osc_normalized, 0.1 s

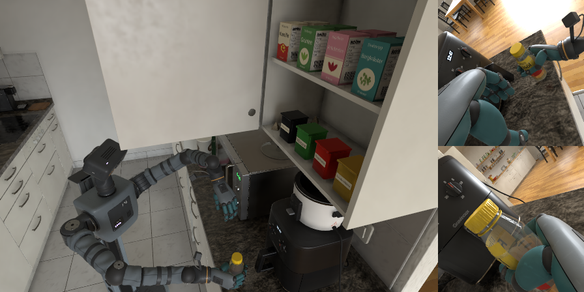R 688 90 84, 34 93 -14, 94 -35 0, 10, tips 16 28 122, 17 58 123, 5 48 122, -12 55 120, -28 71 109. L 540 185 218, 1 -1 -100, -87 49 -1, 60, tips 15 -9 125, 21 -84 125, 4 -84 126, -12 -85 121, -27 -87 110. Camera 929 -511 1025, -43 74 -51, 87 50 -1

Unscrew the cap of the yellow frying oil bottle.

[0.000, 0.000, 0.000, 0.000, 0.000, 0.000, 1.00, 0.000, 0.000, 0.000, 0.000, 0.000, 0.000, 0.000, 0.000, 0.000, 0.000, 0.000, 0.000, 0.000, 0.000, 0.000, 0.000, 0.000, 0.000, 0.000, 0.000, 0.000, -0.26, 0.000, 0.000, 0.000, 0.000, 0.000, 0.000, 0.000, 0.000, 0.000, 0.000, 0.000, 0.000, 0.000, 0.000, 0.000]
